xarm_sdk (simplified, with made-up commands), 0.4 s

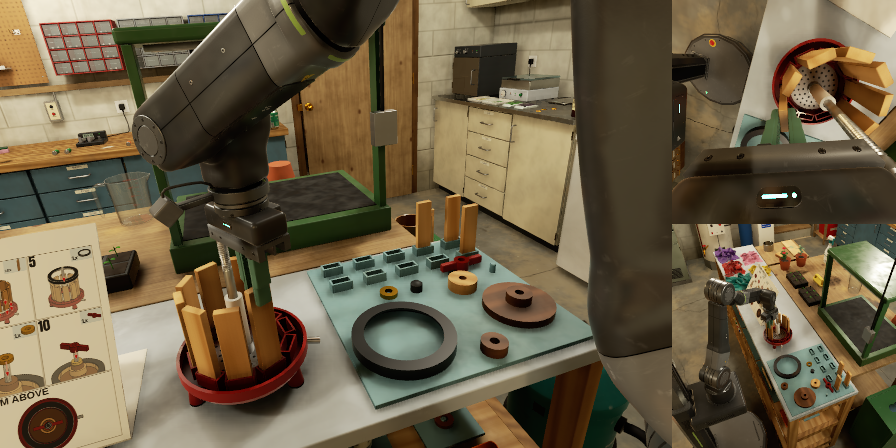R 450 263 181, 0 0 -100, 88 48 0, 11. Base. Camera -14 273 471, 88 -24 -41, -29 -96 -7
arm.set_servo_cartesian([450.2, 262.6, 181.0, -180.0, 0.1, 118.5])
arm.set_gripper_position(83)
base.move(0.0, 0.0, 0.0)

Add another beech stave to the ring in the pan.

arm.set_servo_cartesian([450.2, 262.1, 170.5, -180.0, 0.1, 118.5])
arm.set_gripper_position(0)
